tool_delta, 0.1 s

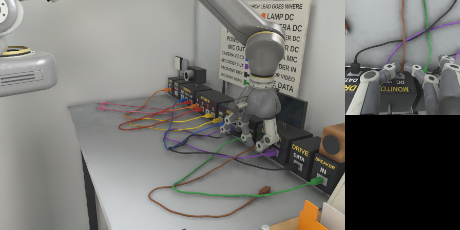R 228 357 758, 3 99 13, -51 -9 86, 7, tips 0 -17 175, 30 99 175, 0 13 177, -30 99 175. Base. Camera 1267, 0 34 94, 100 0 0

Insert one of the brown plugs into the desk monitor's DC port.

R494500500503501502493t500515494i500500500m500477489r500500500
